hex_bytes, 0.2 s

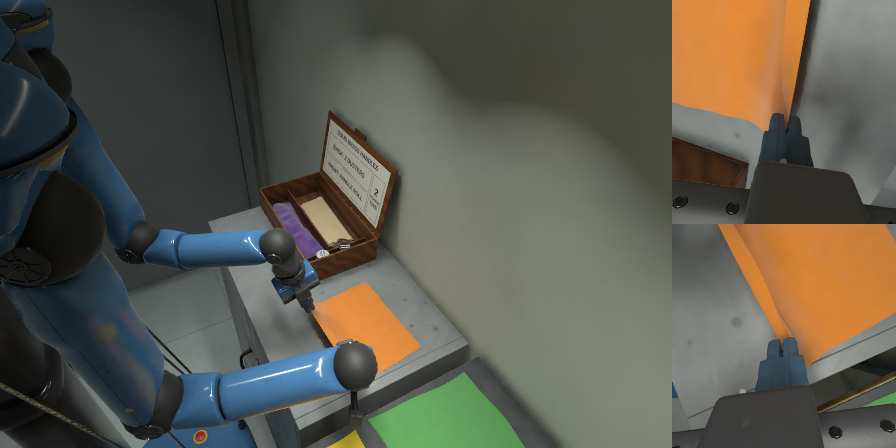R 26 806 486, -2 85 52, 97 -12 23, 2. L -69 813 651, 23 97 9, -86 25 -45, 3. Base. Camera 880, 0 65 76, 100 0 0

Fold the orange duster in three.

7CF74A7E084F7D1895FFF80B8BC7E17958017E0FCE800800800
